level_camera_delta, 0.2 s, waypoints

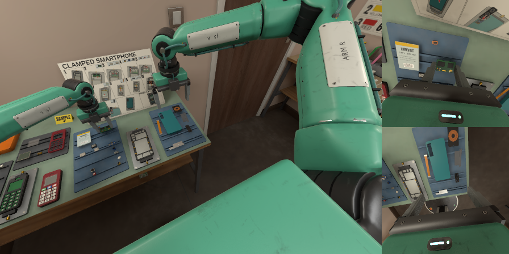R -69 358 455, 1 100 1, 90 -1 43, 110. L -412 509 448, 0 100 0, 88 0 48, 47. Base. Camera 554, 0 75 66, 100 0 0

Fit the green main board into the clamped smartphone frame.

R500500500500500500500 L585486484500501500495 B500499500
